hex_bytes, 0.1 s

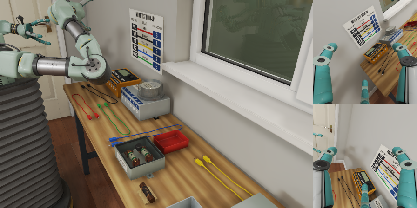R -350 145 1247, 6 11 99, 98 18 -8, 142, tips 0 -79 147, 68 39 147, -68 39 147. L -647 291 1495, 99 15 1, 1 0 -100, 142, tips 0 80 147, 69 -40 147, -69 -40 147. Base. Camera 1397, 0 45 89, 100 0 0

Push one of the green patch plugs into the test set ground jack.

7AF89176B7867518002608008147FC7E97F57FD8177F57FD80080080080080080025C8007EC8037E880C80381880C803800800800
